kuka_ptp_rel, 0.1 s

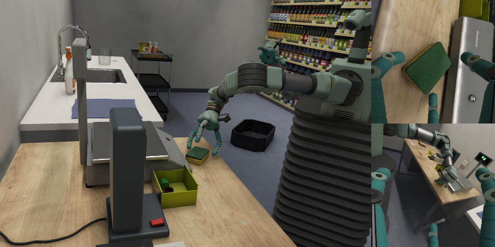R joints 53 34 -11 109 -88 104 -148, 409 -111 330, -19 96 -19, 98 18 -7, 142, tips 0 -82 147, 71 41 147, -71 41 147. L joints 100 46 -124 101 -157 128 105, 476 454 50, -7 72 -69, -7 69 72, 101, tips 0 58 147, 51 -30 147, -51 -30 146. Torso joints 369. Camera 64 1412 513, 42 -84 -34, -88 -48 8

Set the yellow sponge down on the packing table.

L: PTP_REL {A1 2.33, A2 -0.76, A3 -0.30, A4 0.60, A5 0.94, A6 1.66, A7 -1.11}
L: GRIP(100.4)
